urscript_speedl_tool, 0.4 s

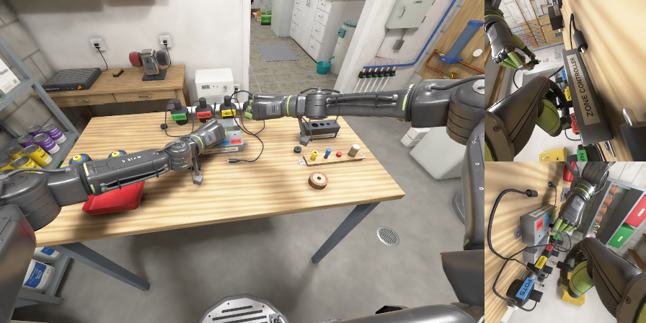R 38 370 574, -34 41 85, -93 -4 -35, 3, tips 18 33 107, 19 56 108, 6 46 62, -10 43 56, -23 42 51. L -108 448 554, -21 42 88, -94 15 -30, 2, tips 16 -34 107, 19 -57 108, 7 -45 63, -10 -43 56, -22 -42 51. Base. Camera 504, 0 74 67, 100 0 0

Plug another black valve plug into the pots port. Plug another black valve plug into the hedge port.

speedl(in_tool([0.000, 0.000, 0.000, 0.00, 0.00, 0.00]), a=5) # right
rq_move(255) # right
set_thumb([0.000, 0.000, 0.000]) # right
set_index([0.000, 0.000, 0.000]) # right
set_middle([0.000, 0.000, 0.000]) # right
set_ring([0.000, 0.000, 0.000]) # right
set_little([0.000, 0.000, 0.000]) # right
speedl(in_tool([0.000, 0.000, -0.002, 0.00, 0.00, 0.00]), a=5) # left
rq_move(229) # left
set_thumb([-0.010, 0.068, 0.032]) # left
set_index([-0.013, -0.076, 0.037]) # left
set_middle([0.000, 0.001, 0.004]) # left
set_ring([0.000, 0.002, 0.003]) # left
set_little([0.000, 0.000, 0.000]) # left
set_base([0.000, 0.000, 0.000])
